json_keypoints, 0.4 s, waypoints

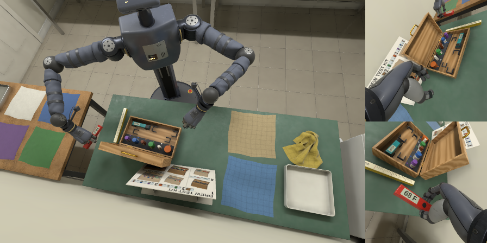R 429 -523 919, -2 -16 -99, 68 73 -13, 23, tips 14 27 124, 24 65 126, 6 65 125, -10 42 56, -22 41 51. L 537 87 1028, 0 0 -100, -36 93 0, 32, tips 15 -23 124, 23 -70 126, 6 -70 125, -10 -40 66, -21 -39 60. Base. Camera 887 46 1960, -36 0 -93, 24 97 -10
{"right": {"points": [431.0, -504.2, 1037.1, 414.3, -539.0, 921.4, 443.4, -507.8, 915.8], "thumb": [14.5, 27.3, 124.3], "index": [24.4, 65.1, 125.7], "middle": [6.5, 65.4, 125.2], "ring": [-10.2, 42.5, 56.0], "little": [-21.9, 41.5, 50.7]}, "left": {"points": [536.6, 87.5, 1147.8, 527.4, 111.4, 1027.8, 546.0, 63.2, 1027.9], "thumb": [14.8, -23.2, 124.3], "index": [23.4, -69.9, 125.5], "middle": [5.9, -69.9, 125.3], "ring": [-9.7, -40.3, 66.0], "little": [-21.3, -38.9, 59.6]}, "base": [0.0, 0.0, 0.000]}

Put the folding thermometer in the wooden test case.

{"right": {"points": [419.0, -398.3, 1043.5, 396.3, -418.2, 926.5, 422.8, -408.1, 923.1], "thumb": [16.6, 47.5, 118.5], "index": [22.7, 54.3, 122.7], "middle": [5.9, 55.5, 121.3], "ring": [-10.6, 42.0, 56.6], "little": [-21.5, 41.5, 50.7]}, "left": {"points": [536.8, 87.7, 1147.7, 527.5, 112.1, 1027.7, 546.4, 62.9, 1027.8], "thumb": [14.9, -23.3, 124.3], "middle": [5.8, -69.9, 125.3], "ring": [-9.8, -40.3, 66.2], "little": [-21.1, -38.9, 59.6]}}
